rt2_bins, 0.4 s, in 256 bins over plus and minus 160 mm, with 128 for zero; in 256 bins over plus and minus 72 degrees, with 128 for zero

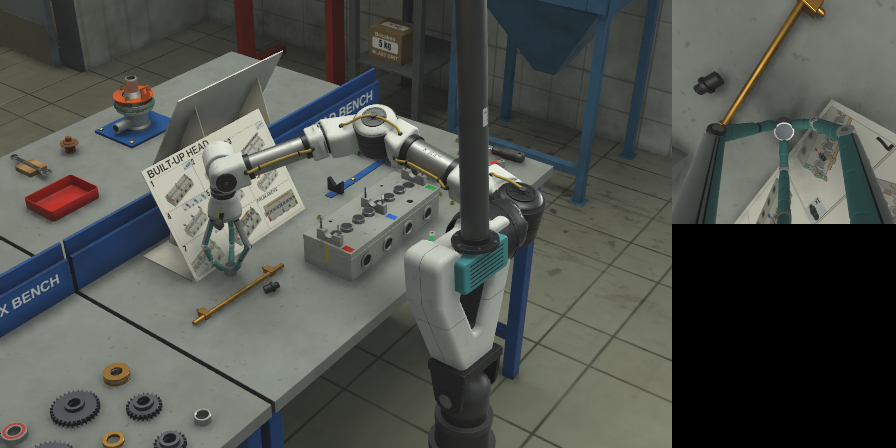R 707 27 28, 0 0 -100, 99 17 0, 27, tips 0 -19 198, 17 10 199, -17 10 199. Base. Camera -820 1219 1388, 58 -60 -54, -72 -69 -2

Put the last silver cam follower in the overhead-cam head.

0 126 114 139 128 128 127 238 128 128 128 128 128 128 128 128 128 128 128 128
